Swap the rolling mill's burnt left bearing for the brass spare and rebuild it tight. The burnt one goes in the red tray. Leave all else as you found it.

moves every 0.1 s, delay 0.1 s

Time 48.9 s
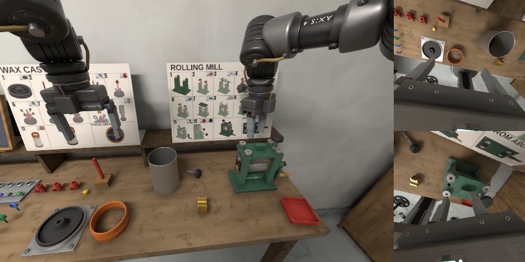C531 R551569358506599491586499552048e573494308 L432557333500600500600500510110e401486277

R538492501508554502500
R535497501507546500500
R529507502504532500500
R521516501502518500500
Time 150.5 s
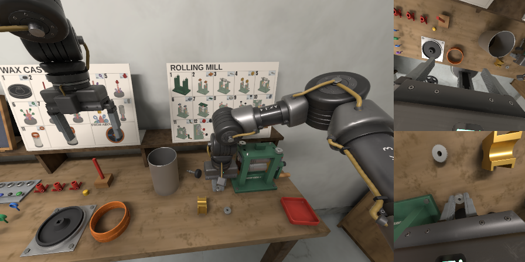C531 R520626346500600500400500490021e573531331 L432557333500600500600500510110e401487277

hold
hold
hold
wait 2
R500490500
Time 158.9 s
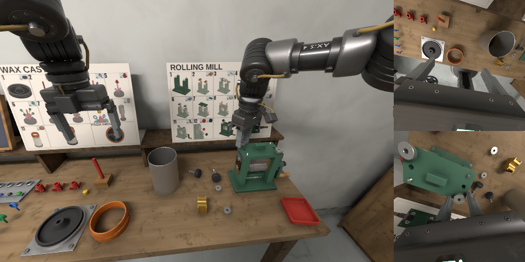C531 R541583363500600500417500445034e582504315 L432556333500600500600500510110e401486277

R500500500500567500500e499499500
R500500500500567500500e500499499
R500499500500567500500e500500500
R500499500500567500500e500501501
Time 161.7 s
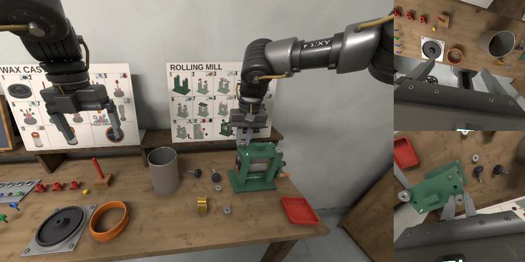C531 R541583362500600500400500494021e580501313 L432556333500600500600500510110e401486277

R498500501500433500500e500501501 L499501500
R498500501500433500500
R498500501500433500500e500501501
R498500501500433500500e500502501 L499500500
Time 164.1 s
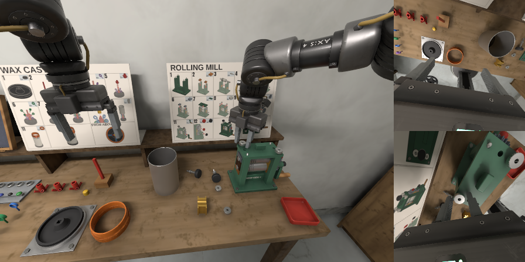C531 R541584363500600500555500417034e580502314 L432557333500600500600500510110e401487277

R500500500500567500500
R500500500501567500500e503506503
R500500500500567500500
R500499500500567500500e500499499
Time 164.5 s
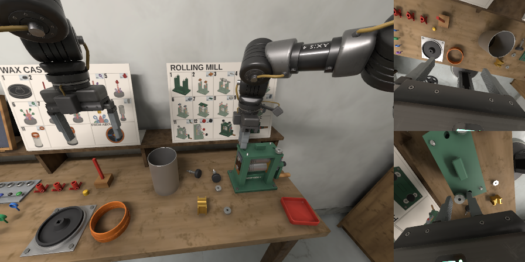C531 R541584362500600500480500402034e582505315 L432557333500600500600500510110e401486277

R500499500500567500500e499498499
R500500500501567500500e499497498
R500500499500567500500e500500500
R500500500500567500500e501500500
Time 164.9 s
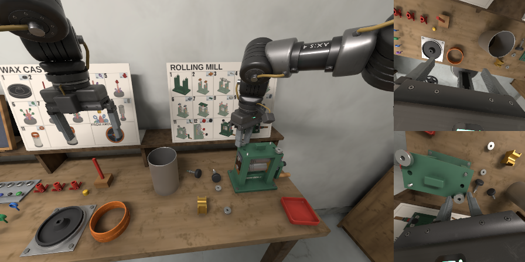C531 R541583363500600500406500465034e582504315 L432556333500600500600500510110e401486277

R500500500500567500500e499499500
R500500500500567500500
R500500499500567500500e500500500
R500500500500567500500e500500500
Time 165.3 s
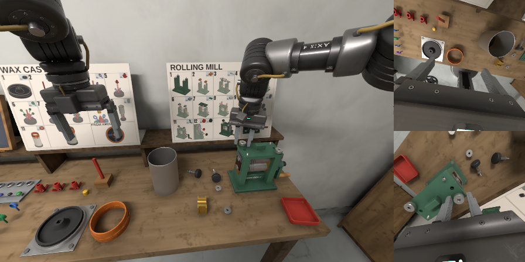C531 R541583363500600500414500551034e582505316 L432557333500600500600500510110e401486277

R500500500500567500500e498497498
R500500500500567500500
R500500500500567500500e499499500
R500500500500567500500e499499500
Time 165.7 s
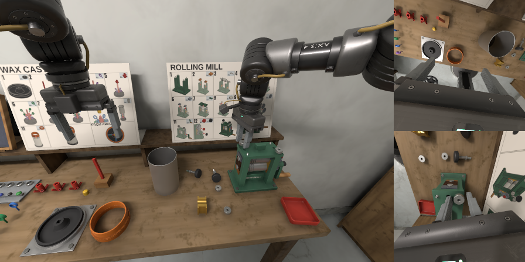C531 R541583363500600500475500597034e582505316 L432556333500600500600500510110e401486277

R500499499500567500500e498496498
R500499499500563500478
R500500500500543500500
hold
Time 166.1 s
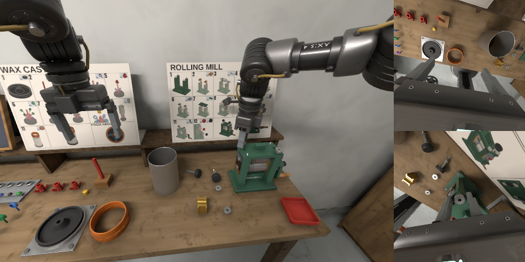C531 R541583362500600500559500581034e582504315 L432557333500600500600500510110e401486277

hold
R500501499500496500500
R500501499500475500500
R499500500500451500500e495491494
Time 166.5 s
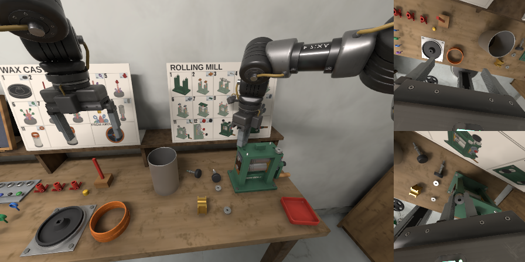C531 R541583363500600500571500570022e582505316 L432557333500600500600500510110e401486277

R499500500499437500500
R499500500500433500500 L499500500
R499500500500433500500e497494497
R500500500500433500500
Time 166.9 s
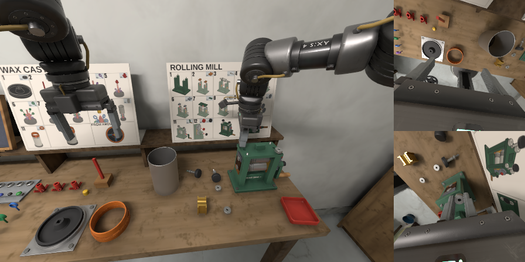C531 R541583363500600500506500600021e581502314 L432556333500600500600500510110e401486277

R500500501500433500500e499499499
R499500501500433500500e500501500
R499500501500433500500
R499500501500433500500e500501501
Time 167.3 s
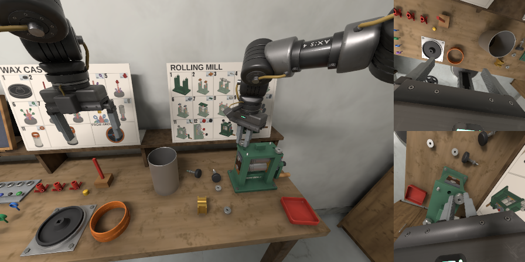C531 R541583363500600500425500566021e580501313 L432557333500600500600500510110e401487277

R499500501500433500500e501503502
R499500501500433500500
R499500501500433500500e499499500 L500500500
R499500501500433500500e500500501
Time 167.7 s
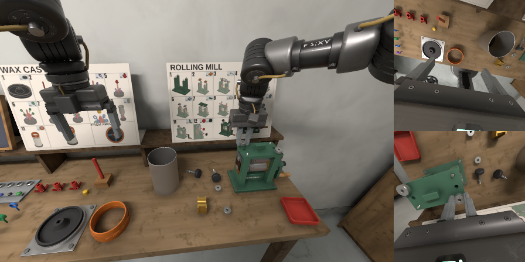C531 R541583362500600500401500483021e580501313 L432556333500600500600500510110e400486277

R498500501500433500500e502503502
R498500501500432500500
R498500501500433500500e500501500
R498500501500433500500e501502501
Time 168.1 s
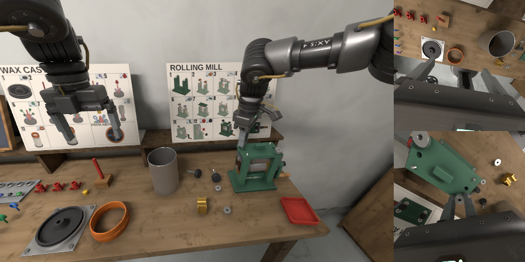C531 R541583362501600500452500412021e580501313 L432557333500600500600500510110e400487277

R498500501499433500500
R498500500499433500500
R498500500500433500500
R498500500499437501500
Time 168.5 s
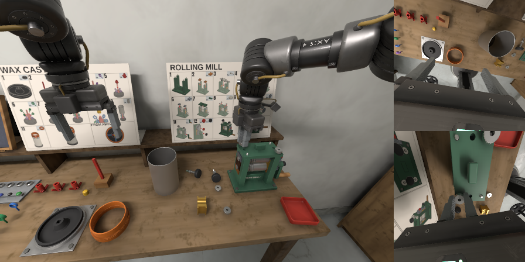C531 R541583363501600500549500413021e579499312 L432556333500600500600500510110e400486277

R498500500499458500500
R498500500500481500500
R499500500
hold
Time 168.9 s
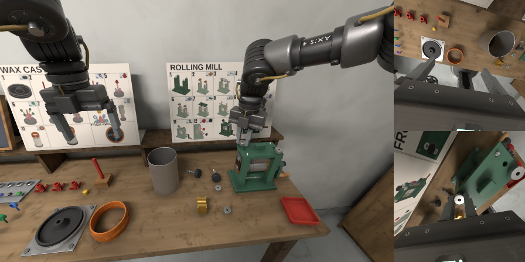C531 R541583363500600500584500446021e577497311 L432556333500600500600500510110e400486277

hold
R499500500500500500513 L500500500
hold
hold
R499500500500501500500
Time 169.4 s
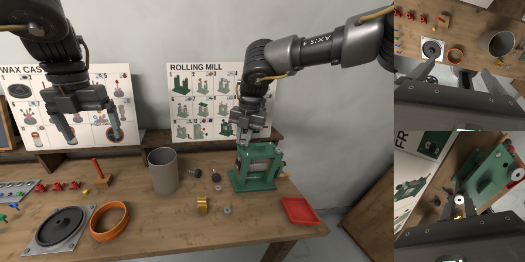C531 R541583363500600500585500447025e577497310 L432557333500600500600500510110e401486277

hold
hold
R501500500500514500500
R500500500500538500500
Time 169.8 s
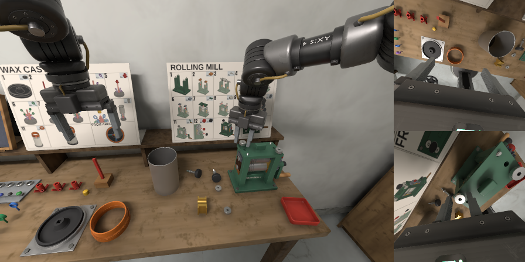C531 R541583363500600500584500446034e577497310 L432557333500600500600500510110e401486277

R500500500500557500500
R500500500500565500500
R500500499500567500500
R500500499501567500500
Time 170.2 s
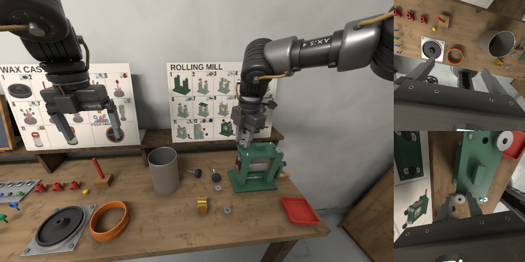C531 R541583363500600500536500407034e580501313 L432557333500600500600500510110e401486277

R500500499500567500500e505508505
R500500500500567500500e503504503
R500500500500567500500e500501501
R500500500500567500500e501501501
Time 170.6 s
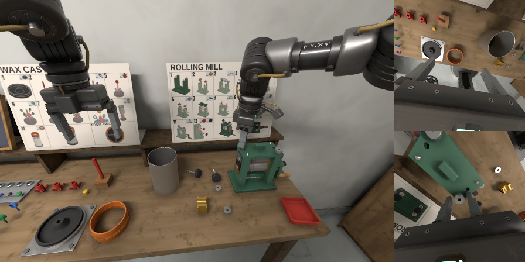C531 R541583362500600500449500414034e582504315 L432557333500600500600500510110e401486277

R500500500500566500500e500499499
R500500500500566500500
R500500500500567499500e499499499
R500500500500567500500e500500500
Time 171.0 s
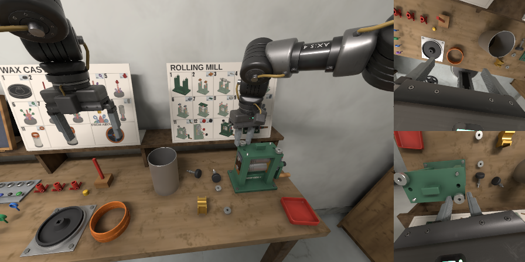C531 R541583363500600500401500487034e582505316 L432557333500600500600500510110e401487277

R500499500501567500500e498497498
R500500499500567500500
R500500499500566500500e499499500
R500500500500567500500e499498500
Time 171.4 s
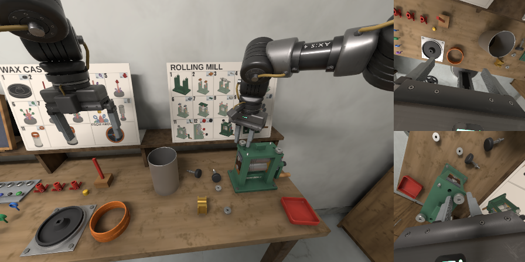C531 R541583363500600500428500569034e582504315 L432557333500600500600500510110e401486277

R500499500500567500500e498497498
R500500500500567500500e499501501
R500500500500567500500e499500500
R500500500500567500500e499499500
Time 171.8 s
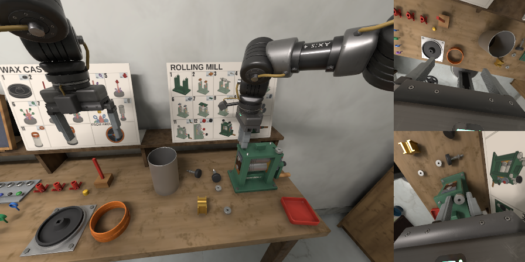C531 R541583363500600500509500600034e582504315 L432557333500600500600500510110e401486277

R500500500500554500478e499499499
R500500499500529500500
R500500499500510500500
hold
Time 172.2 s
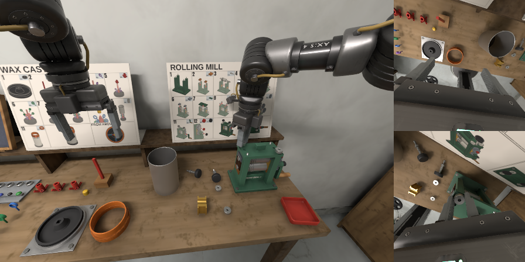C531 R541583363500600500571500570023e582504315 L432557333500600500600500510110e401486277

R500500499500486500500
R500500499500462500500
R500500499500443500500e494489493
R500500500500434500500e495492495
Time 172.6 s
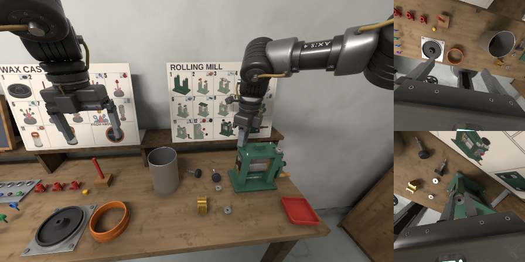C531 R541583363500600500557500582022e582503315 L432557333500600500600500510110e401486277

R500500500500433500500
R500500500500433500500e499500500
R500500500500434500500
R500500501500433500500e500501501
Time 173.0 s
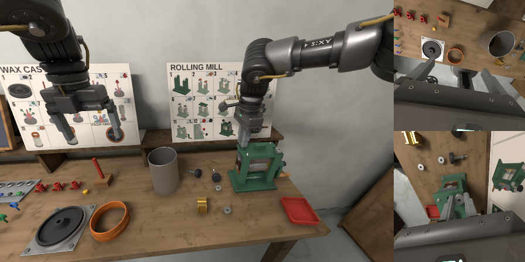C531 R541583363500600500472500596022e580501313 L432556333500600500600500510110e401486277

R500500501500433499500e500503503
R500500501500433500500
R499500501500433500500e499500500
R499500501500433500500e499500500 L499500500
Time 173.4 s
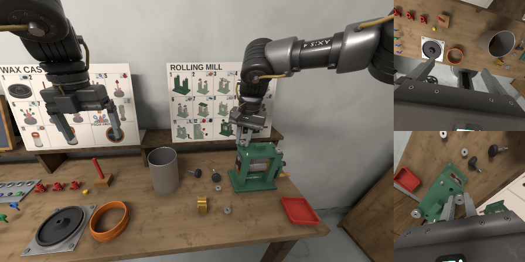C531 R541583362500600500407500538022e580501313 L432556333500600500600500510110e401486277

R499500501500433500500e500501501
R499500501500433500500e500501501
R498500501500433500500
R498500501500433500500e501501501
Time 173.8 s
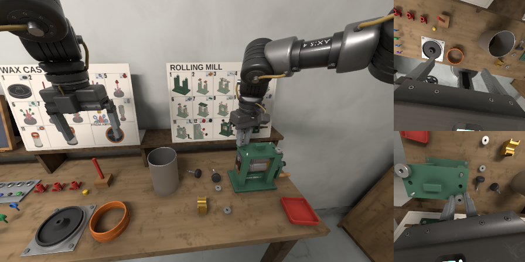C531 R541583362501600500419500442021e580501313 L432556333500600500600500510110e400486277

R498500501500433501500
R498500501500433501500e501501501
R498500501500433500500e501501500
R498500500500433500500e501502501
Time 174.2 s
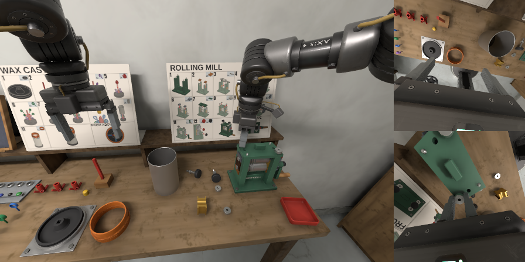C531 R541583363500600500483500401021e580501313 L432557333500600500600500510110e400487277

R498500500499433500500
R498500500499432500500
R498500500500445500500
R498500500500470501500
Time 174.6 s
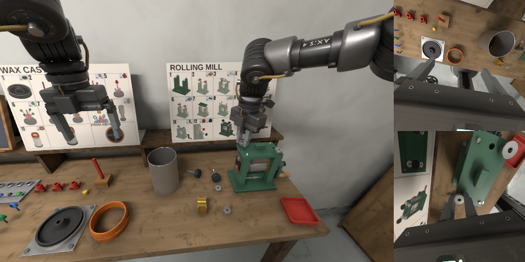C531 R541583363501600500567500426021e579500312 L432557333500600500600500510110e400486277

hold
hold
R499500500500500500500 L500500500
hold
hold
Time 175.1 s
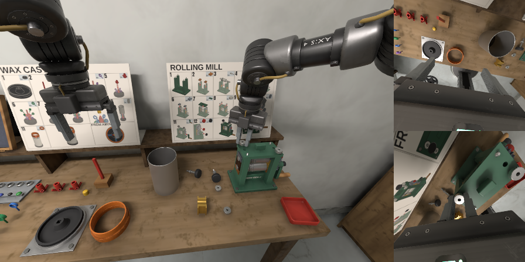C531 R541583363500600500584500446021e579499311 L432557333500600500600500510110e400486277

R499500500500500500513
hold
hold
hold
R500499500500504500500
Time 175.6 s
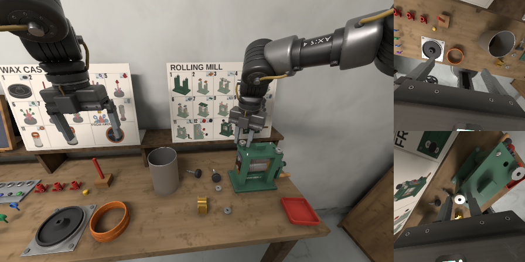C531 R541583362500600500584500446034e579499311 L432557333500600500600500510110e401486277

R500500500500525500500
R500500500500549500500
R501500500500563500500
R501500500500566500500
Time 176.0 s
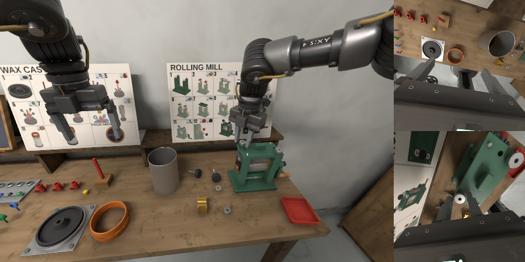C531 R541583363501600500564500423034e579500313 L432557333500600500600500510110e401486277

R500500500500567501500
R500500500500568500500e504506504 L500500500
R500500500500568500500e501502501
R500500499500566499500e499499499
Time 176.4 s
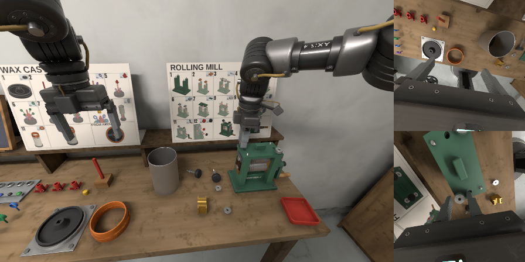C531 R541583363500600500479500402034e582504315 L432557333500600500600500510110e400486277

R500500499501567500500e501501500
R500500499501567500500e500499499
R500500500500567500500
R500500500500567500500e499499500
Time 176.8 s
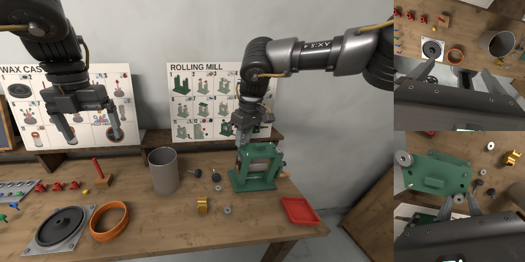C531 R541583362500600500411500455034e582504315 L432556333500600500600500510110e401486277

R500500500500567500500e500499500 L500500500
R500499500500567500500e499496498
R500500499500567500500
R500500500500567500500e500500500
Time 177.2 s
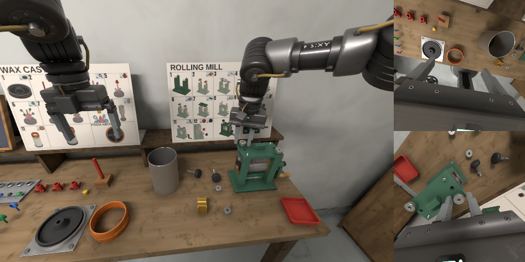C531 R541583363500600500414500552034e582504315 L432557333500600500600500510110e401487277

R500500500500566500500e499499499
R500499500500567500500e498497498
R500500499500566500500e499499499
R500500500500567500500e500501501
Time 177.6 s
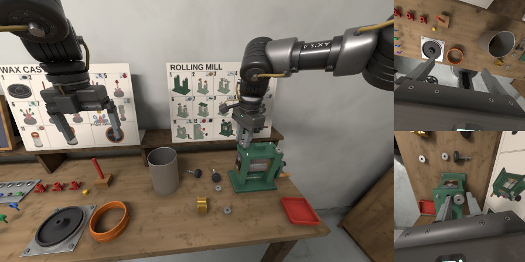C531 R541583362500600500476500597034e582504315 L432557333500600500600500510110e401486277

R500500500500567500500e500500500
R500500500500563500478
R500500500500542500500e500501501
R500500500500519500500
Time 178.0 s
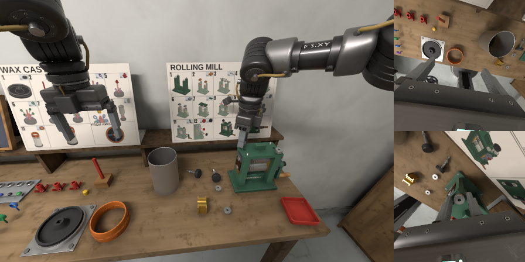C531 R541583362500600500559500580031e582504315 L432557333500600500600500510110e401486277

hold
R500500500500496500500
R500500500500475500500
R499500500500451500500
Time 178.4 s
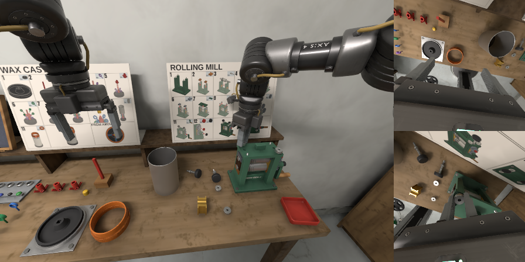C531 R541583363500600500571500570022e582504315 L432557333500600500600500510110e401486277

R500500500500437500500e494489492
R500500500500434500500e495491494
R500500500500434500500
R500500500500434500500e500500500
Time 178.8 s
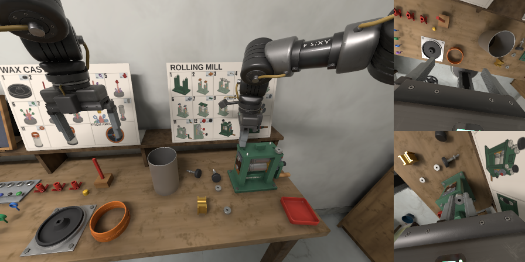C531 R541583363500600500494500600021e580501313 L432557333500600500600500510110e401486277

R500500500500433500500
R500500501500432500500e501502501
R500500501500433500500e500500501
R500500501500433500500e501501501
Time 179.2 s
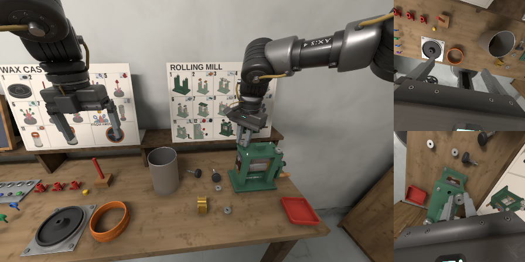C531 R541583362500600500425500566021e580501313 L432556333500600500600500510110e401486277

R500500501500433500500e500500500
R499500502500432500500
R499500502500433500500e499501500
R498500502500433500500e501503502 L499500500
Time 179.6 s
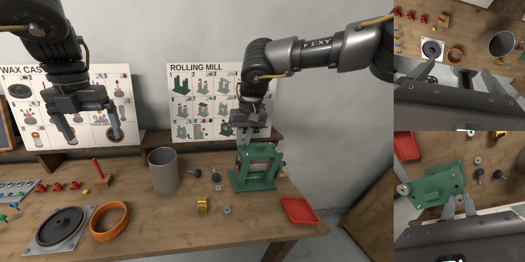C531 R541583362500600500402500482021e580501313 L432557333500600500600500510110e400487277

R498500501500433500500
R498500501500433501500e501501501
R498500501500433501500
R498500501500433501500e501502501
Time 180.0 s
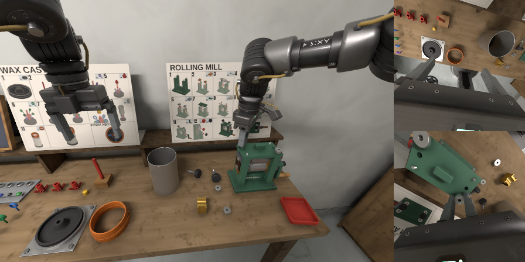C531 R541583362501600500462500407021e580501313 L432556333500600500600500510110e400487277

R497500501500433500500e501501501
R497499500500433500500e501502502
R497498500500432501500
R498497500499437501500
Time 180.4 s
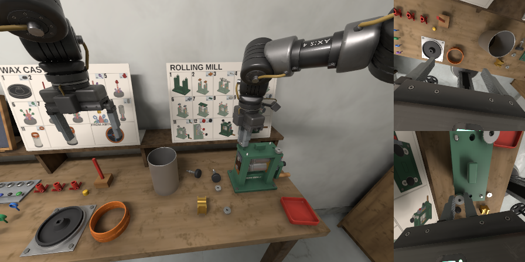C531 R541583363501600500539500408021e580501313 L432557333500600500600500510110e400486277

R498497500499457500500
hold
R499497499500496500500 L500500500
hold
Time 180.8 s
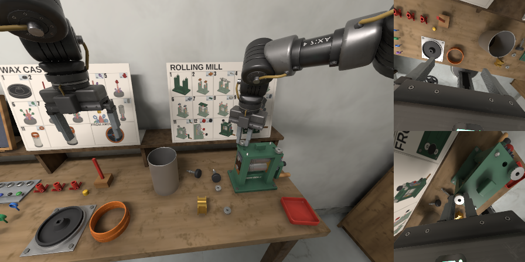C531 R541583363500600500584500446021e579499312 L432557333500600500600500510110e400486277

hold
hold
R498497499500500500513
hold
hold
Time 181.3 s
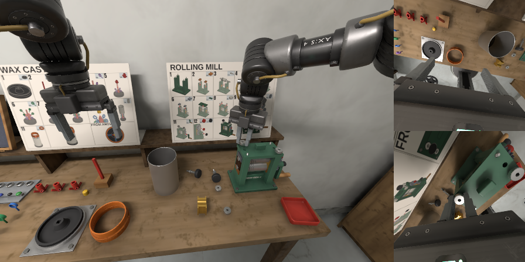C531 R541583362500600500584500446021e579499311 L432557333500600500600500510110e400486277

R500499499
R501501500500514500500
R501503501500538500500
R501503500500557500500
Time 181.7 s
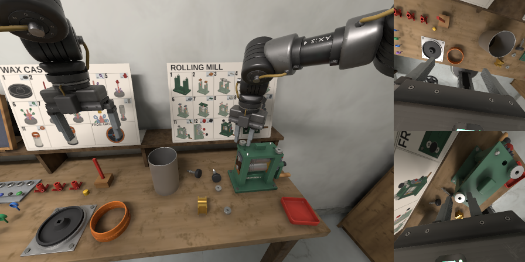C531 R541582363500600500581500442034e579499312 L432557333500600500600500510110e401487277

R500502500500565500500
R500500500500566500500
R500500500500567500500e503505503
R500500500500567500500
